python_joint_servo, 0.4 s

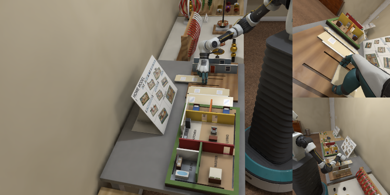R joints -8 42 97 68 -60 -48, 372 -367 31, 0 1 -100, 70 71 1, 69, tips 16 3 124, 23 88 125, 6 87 125, -10 43 56, -22 42 50. Torso joints 449. Base. Camera 1325 758 1078, -32 -71 -62, -87 49 -12
arm.servo_j([-0.145, 0.725, 1.699, 1.188, -1.048, -0.845])
arm.gripper.move(0.069)
arm.move_thumb(0.016, 0.003, 0.124)
arm.move_index(0.023, 0.088, 0.125)
arm.move_middle(0.006, 0.087, 0.125)
arm.move_ring(-0.010, 0.043, 0.056)
arm.move_little(-0.022, 0.042, 0.050)
torso.move(0.449)
base.move(0.000, 0.000, 0.000)

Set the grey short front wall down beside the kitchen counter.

arm.servo_j([-0.127, 0.746, 1.690, 1.212, -1.056, -0.847])
arm.gripper.move(0.096)
arm.move_thumb(0.015, -0.008, 0.124)
arm.move_index(0.024, 0.101, 0.126)
arm.move_middle(0.006, 0.105, 0.125)
arm.move_ring(-0.010, 0.041, 0.063)
arm.move_little(-0.021, 0.039, 0.057)
